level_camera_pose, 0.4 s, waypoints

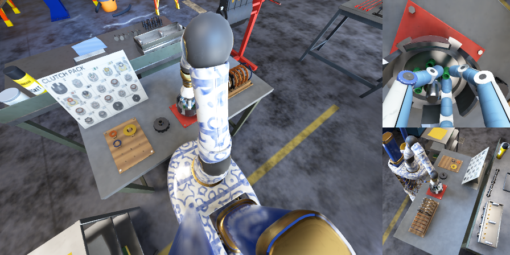R -13 606 464, 0 99 -14, -82 -8 -56, 11, tips 0 -14 147, 12 6 146, -11 7 145. Base. Camera 689, 0 88 47, 100 0 0
R497652366500599486418492444011t500500500i500500500m500500500 B500500500

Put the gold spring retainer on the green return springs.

R497645366499599488408494462015t500499500i502502501m498500501
